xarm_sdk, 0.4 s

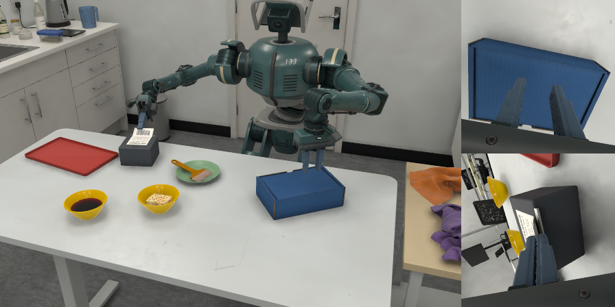R 403 -446 94, 85 23 -47, -45 -13 -88, 1. L 585 262 152, 0 -1 -100, 63 -78 1, 30. Base. Camera 1757 496 811, -82 -34 -46, -38 93 -2
right.set_servo_cartesian([403.3, -446.0, 94.0, -117.9, -0.3, -74.8])
right.set_gripper_position(4)
left.set_servo_cartesian([585.2, 261.7, 152.2, 179.4, 0.4, 38.8])
left.set_gripper_position(231)
base.move(0.0, 0.0, 0.0)

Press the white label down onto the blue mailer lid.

right.set_servo_cartesian([394.0, -448.3, 135.0, -114.2, -0.1, -74.8])
right.set_gripper_position(0)
left.set_servo_cartesian([585.2, 261.7, 152.1, 179.4, 0.4, 38.8])
base.move(0.1, -0.2, 0.0)
